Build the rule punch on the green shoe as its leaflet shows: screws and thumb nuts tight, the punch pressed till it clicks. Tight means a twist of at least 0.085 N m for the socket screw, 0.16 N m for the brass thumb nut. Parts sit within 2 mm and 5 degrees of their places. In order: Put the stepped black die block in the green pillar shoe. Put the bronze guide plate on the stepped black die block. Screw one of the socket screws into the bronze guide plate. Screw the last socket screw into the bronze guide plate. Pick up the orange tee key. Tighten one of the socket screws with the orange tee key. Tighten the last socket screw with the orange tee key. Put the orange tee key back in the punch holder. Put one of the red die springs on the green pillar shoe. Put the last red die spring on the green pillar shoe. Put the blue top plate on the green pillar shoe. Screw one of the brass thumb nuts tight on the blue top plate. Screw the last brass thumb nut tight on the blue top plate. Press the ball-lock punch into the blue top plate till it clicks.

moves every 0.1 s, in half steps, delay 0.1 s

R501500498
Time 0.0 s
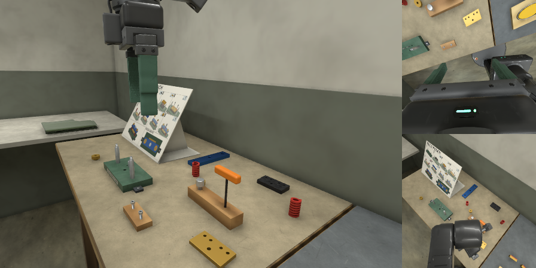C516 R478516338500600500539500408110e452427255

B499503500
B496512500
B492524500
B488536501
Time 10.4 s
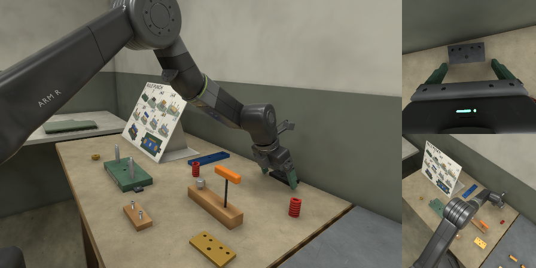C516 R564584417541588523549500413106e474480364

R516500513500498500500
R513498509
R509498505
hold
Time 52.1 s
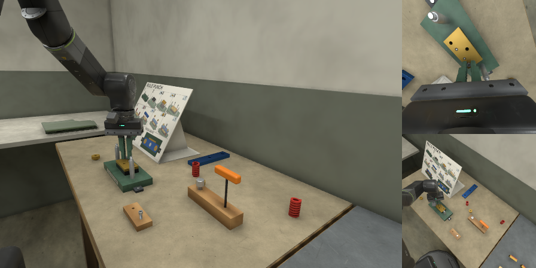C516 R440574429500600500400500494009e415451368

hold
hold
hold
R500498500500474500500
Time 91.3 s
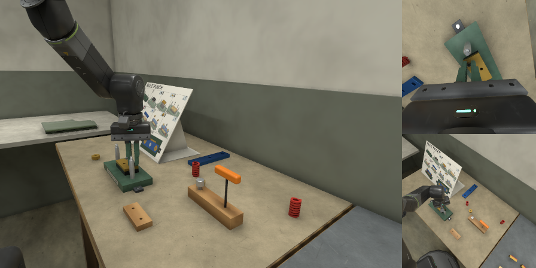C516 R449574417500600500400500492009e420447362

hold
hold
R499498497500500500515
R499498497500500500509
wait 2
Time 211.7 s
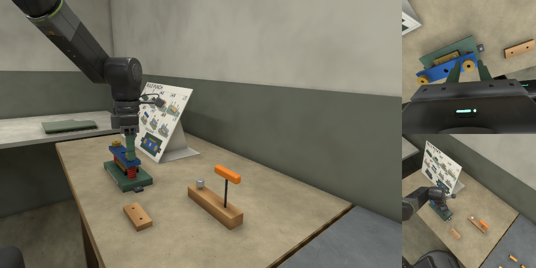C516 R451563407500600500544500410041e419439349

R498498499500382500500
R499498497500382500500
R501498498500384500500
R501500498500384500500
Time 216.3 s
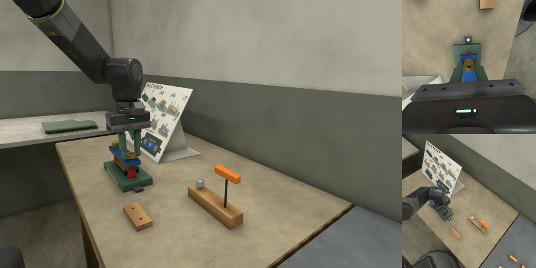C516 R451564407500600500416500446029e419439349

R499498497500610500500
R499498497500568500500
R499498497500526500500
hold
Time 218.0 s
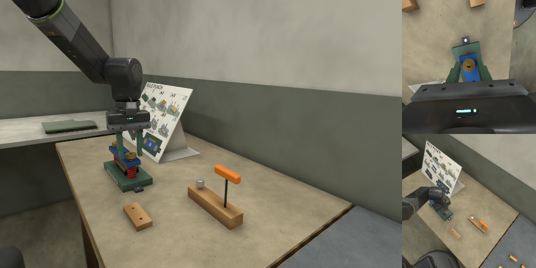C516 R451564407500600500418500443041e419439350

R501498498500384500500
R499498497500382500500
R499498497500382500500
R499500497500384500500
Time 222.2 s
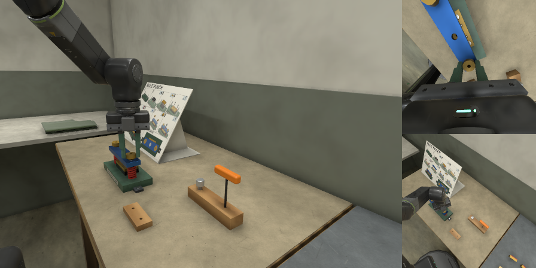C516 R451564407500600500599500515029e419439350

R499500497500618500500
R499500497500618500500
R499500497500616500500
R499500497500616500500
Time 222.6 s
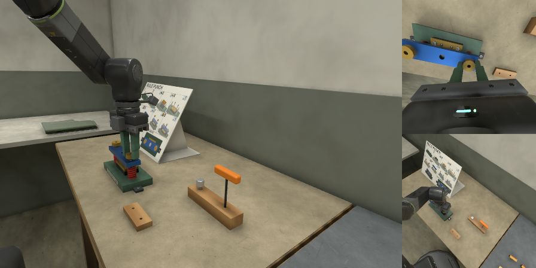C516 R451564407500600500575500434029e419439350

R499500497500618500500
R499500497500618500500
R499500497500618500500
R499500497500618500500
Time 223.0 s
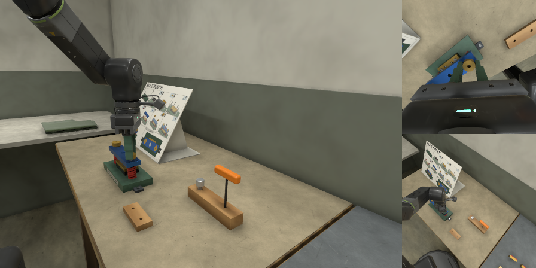C516 R451564407500600500487500401029e419439350

R499500497500616500500
R499500497500616500500
R499500497500618500500
R499500497500618500500
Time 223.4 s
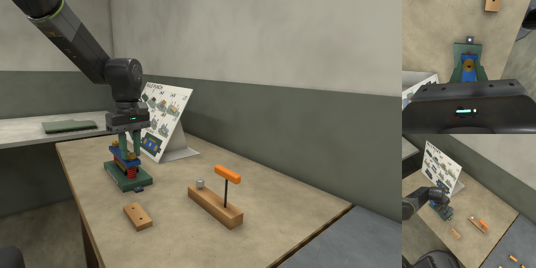C516 R451564407500600500422500437029e419439350

R499500497500618500500
R499498497500592500500
R499498497500544500500
hold
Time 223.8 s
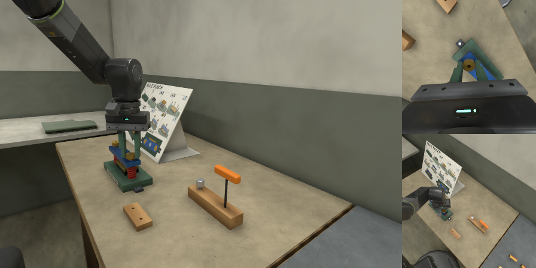C516 R451564407500600500400500505029e419439350

hold
R499498497500500500514
R499498497500500500512
hold
hold
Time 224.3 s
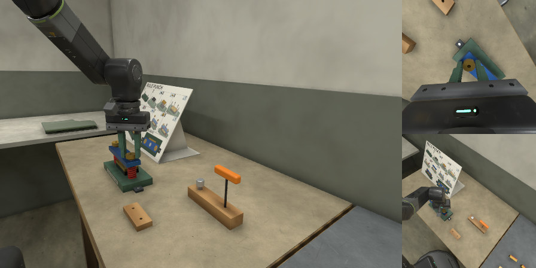C516 R451564407500600500400500506043e419439350

R499500497500492500500
R501500498500454500500
R501498498500410500500
R499498497500388500500
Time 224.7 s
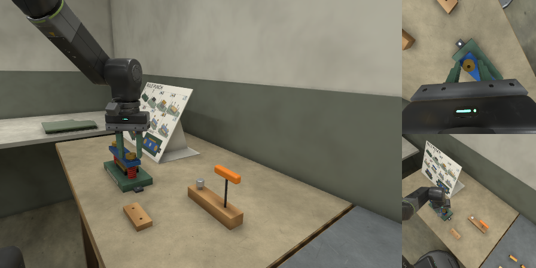C516 R451564407500600500400500492041e419439350

R499498497500386500500
R499500497500386500500
R501500498500384500500
R501498498500384500500
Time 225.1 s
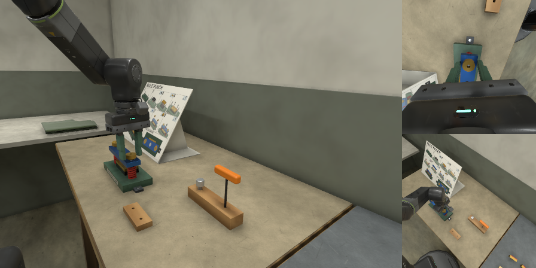C516 R451564407500600500439500421041e419439350

R500498500500386500500
R498498499500386500500
R499500497500384500500
R499500497500384500500
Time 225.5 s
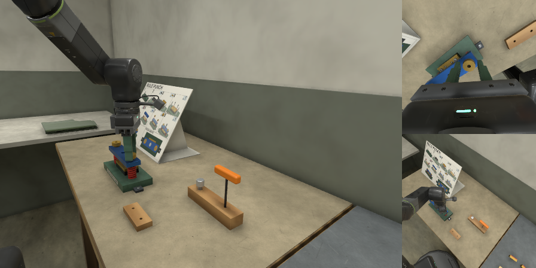C516 R451564407500600500530500405041e419439350

R499498497500386500500
R499498497500386500500
R501498498500384500500
R501500498500384500500
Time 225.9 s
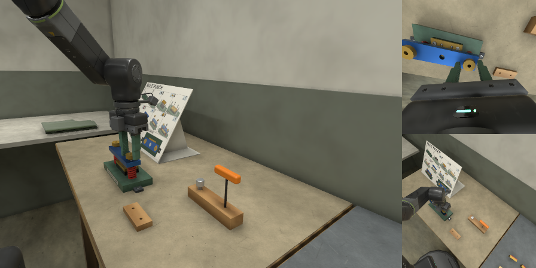C516 R451564407500600500587500451041e419439349

R501500498500386500500
R499498497500386500500
R499498497500384500500
R499498497501384498500
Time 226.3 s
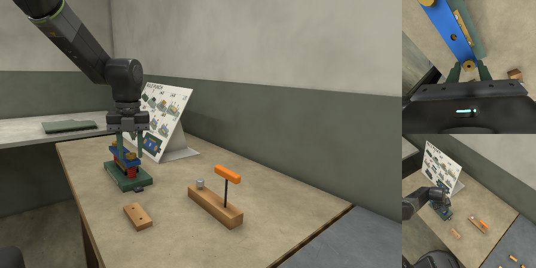C516 R451564407500600500590500544041e419439350

R501500498501386498500
R499498497500386500500
R499498497500392500500
R501498498500432500500
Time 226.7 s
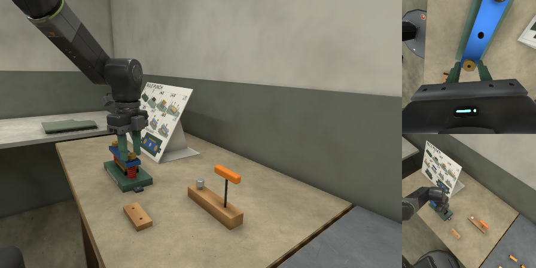C516 R451564407500600500536500593041e419439350

R501500498500476500500
hold
hold
R499498497500500500460
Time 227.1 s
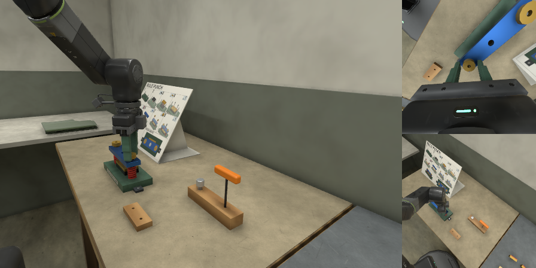C516 R451564407500600500507500600041e419439350

hold
hold
hold
hold
hold
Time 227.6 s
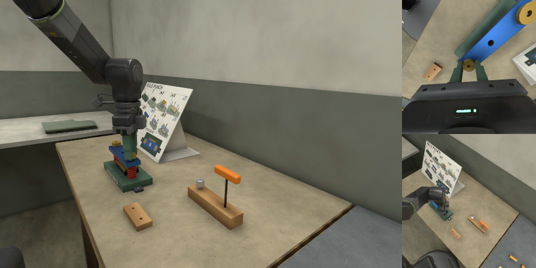C516 R451564407500600500506500600029e419439350

R499498497500508500500
R499498497500550500500
R499498497500594500500
R499498497500616500500
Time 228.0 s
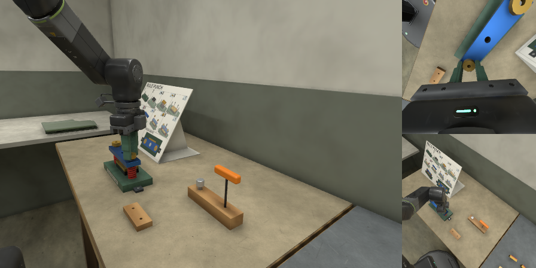C516 R451564407500600500541500591029e419439350

R499498497500620500500
R499498497500620500500
R499498497500620500500
R499498497500620500500
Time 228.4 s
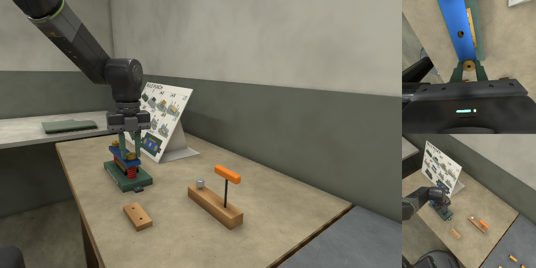C516 R451564407500600500593500536029e419439350

R499498497500620500500
R499498497500620500500
R499498497500620500500
R499498497500620500500
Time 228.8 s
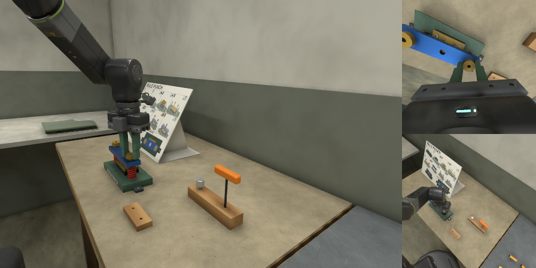C516 R451564407500600500587500450029e419439350

R499498497500620500500
R499498497500620500500
R499498497500620500500
R499498497500620500500
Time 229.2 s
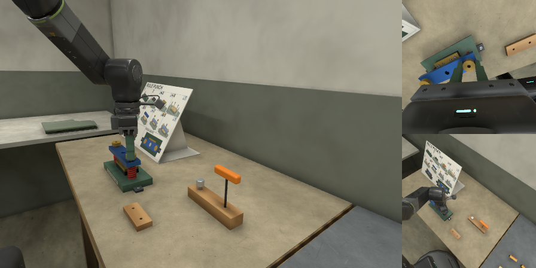C516 R451564407500600500515500401029e419439350

R499498497500620500500
R499498497500620500500
R499498497500616500500
R499498497500598500500
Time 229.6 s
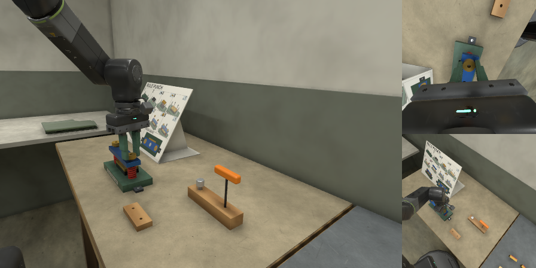C516 R451564407500600500433500426029e419439350

R499498497500578500500
R499498497500562500500
R499498497500550500500
R499498497502540501500
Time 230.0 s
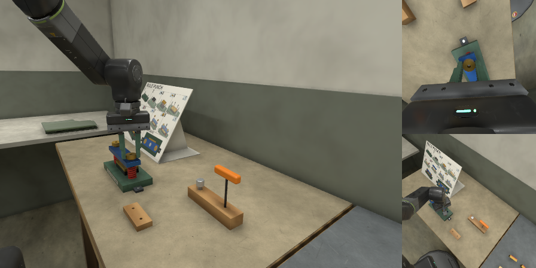C516 R451564407500600500404500470029e419439350

R499498497502534501500
R499498497500520500500
hold
hold
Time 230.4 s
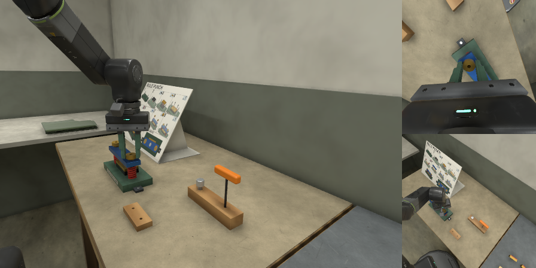C516 R451564407500600500401500489029e419439350

R499498497500502500515
hold
hold
hold
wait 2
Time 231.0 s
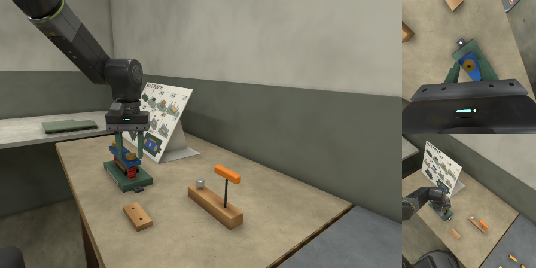C516 R451564407500600500401500490044e419439350

R501496498
R501478498
R507458495
R533450486
R563454475
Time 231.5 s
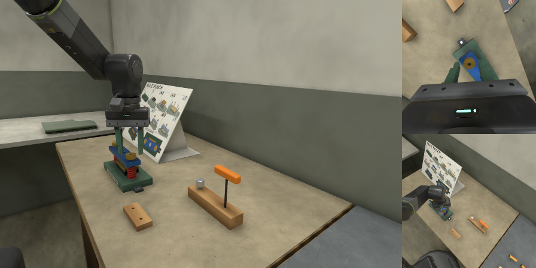C516 R451560406500600500401500490044e418438347

R586470467
R598486462500498500500
R604498458
R607502458
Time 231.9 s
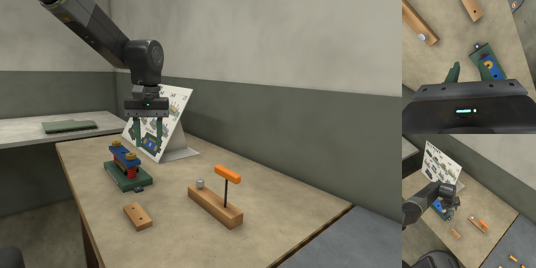C516 R471553399500600500401500489044e427437342

R606510459
R602518462
R589530466
R570540472
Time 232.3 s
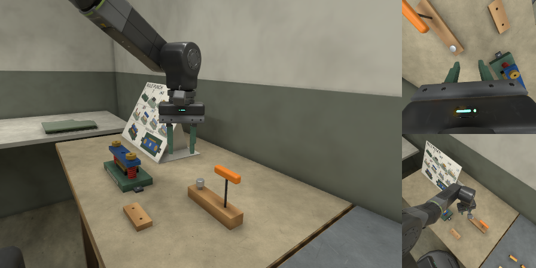C516 R491555393499600500401499489044e437440343

R539540482
R515534492
R502518496
hold
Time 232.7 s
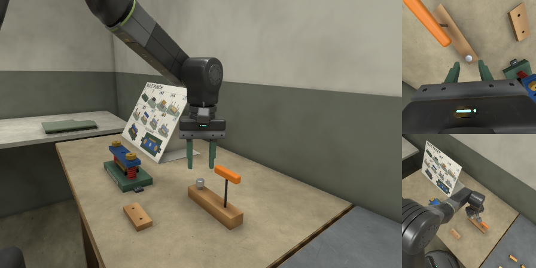C516 R501564389499600500401499489044e445445347

hold
R498498499
hold
hold
R498514499
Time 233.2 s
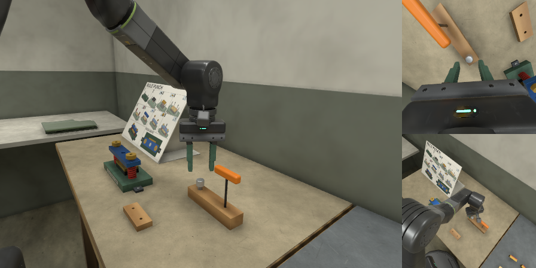C516 R501565389500600500401500489044e445445347

R498528499
R499536497
R497536496
R497530496
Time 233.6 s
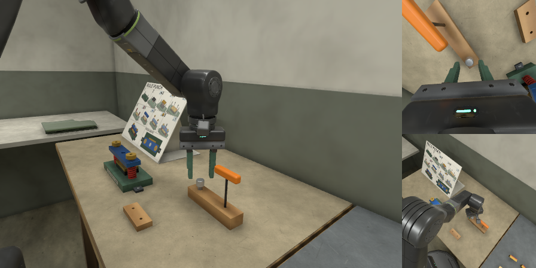C516 R501572389500600500401500489044e448448350

R498522499
hold
R499502497
hold
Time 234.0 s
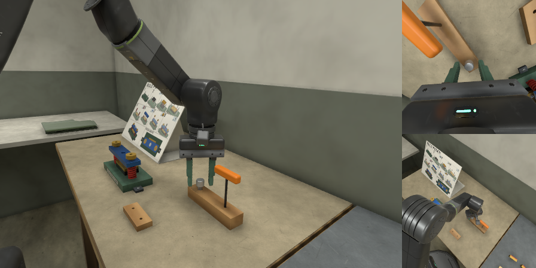C516 R501575389500600500401500489044e449450352

hold
R498498499500500500460
R498498499500500500460
R498498499501500498460
hold
R499498497
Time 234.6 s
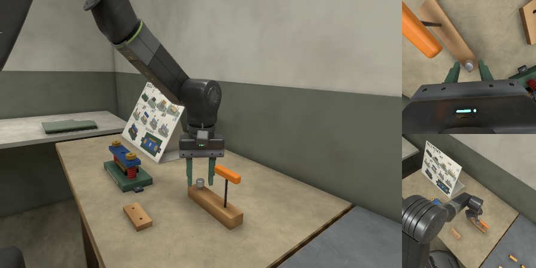C516 R501575389500600500401500489044e449450352

hold
hold
R499498497500500500462
hold
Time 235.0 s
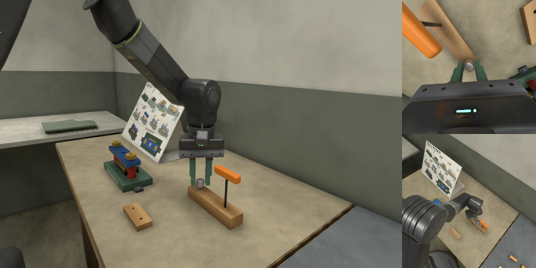C516 R501575389500600500401500489021e449449351

hold
R498496499
R498476499
R498454499
R493440501
